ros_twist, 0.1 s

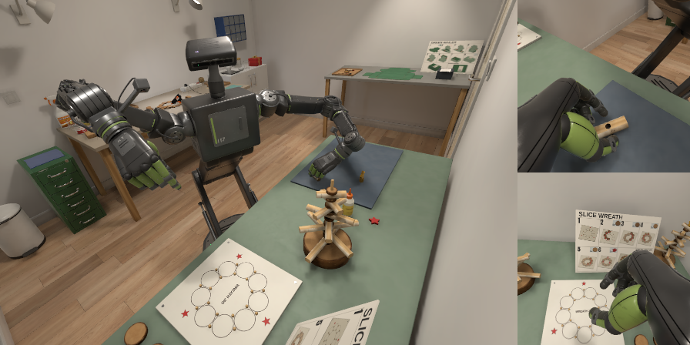R 521 -298 378, 1 43 -90, 100 -1 1, 18, tips 15 23 124, 15 70 125, 6 43 75, -10 40 66, -21 39 60. L 299 300 36, -42 0 -91, 6 100 -3, 19, tips 15 -23 124, 16 -70 126, 6 -44 74, -10 -40 66, -21 -39 60. Base. Camera 1014 -321 671, -76 36 -55, 48 87 -9

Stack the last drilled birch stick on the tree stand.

right_twist: {linear: {x: 0.000, y: 0.000, z: 0.000}, angular: {x: 0.00, y: 0.00, z: 0.00}}
right_gripper: {position: 0.018}
right_thumb: {thumb_x: 0.000, thumb_y: 0.000, thumb_z: 0.000}
right_index: {index_x: 0.000, index_y: 0.000, index_z: 0.000}
right_middle: {middle_x: 0.000, middle_y: 0.000, middle_z: 0.000}
right_ring: {ring_x: 0.000, ring_y: 0.000, ring_z: 0.000}
right_little: {little_x: 0.000, little_y: 0.000, little_z: 0.000}
left_twist: {linear: {x: -0.002, y: 0.003, z: -0.034}, angular: {x: 0.00, y: 0.00, z: 0.00}}
left_gripper: {position: 0.019}
left_thumb: {thumb_x: 0.000, thumb_y: 0.000, thumb_z: 0.000}
left_index: {index_x: 0.000, index_y: 0.000, index_z: 0.000}
left_middle: {middle_x: 0.000, middle_y: 0.000, middle_z: 0.000}
left_ring: {ring_x: 0.000, ring_y: 0.000, ring_z: 0.000}
left_little: {little_x: 0.000, little_y: 0.000, little_z: 0.000}
cmd_vel: {linear: {x: 0.000, y: 0.000}, angular: {z: 0.00}}
